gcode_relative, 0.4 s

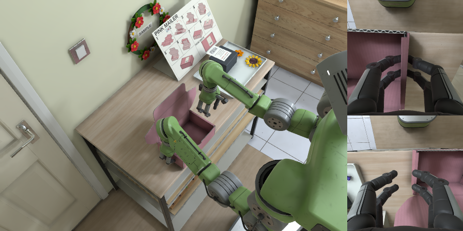R 537 -145 127, 2 1 -100, 0 100 1, 31, tips 18 -23 147, 18 23 147, -18 23 146, -18 -23 147. L 549 115 39, 3 0 -100, 0 100 0, 3, tips 19 8 143, 18 -11 142, -18 -11 143, -18 8 143. Base. Camera 71 532 1265, 41 -40 -82, -77 -63 -8

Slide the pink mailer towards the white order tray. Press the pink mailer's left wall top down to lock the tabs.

T1 G91 G1 X-1.4 Y2.7 Z1.1 A-0.2 B-0.1 C0.0 S30.7
T2 G91 G1 X-1.2 Y2.8 Z0.3 A-0.2 B-0.1 C0.0 S0.0
M100 (base) 17.4 -29.9 0.0
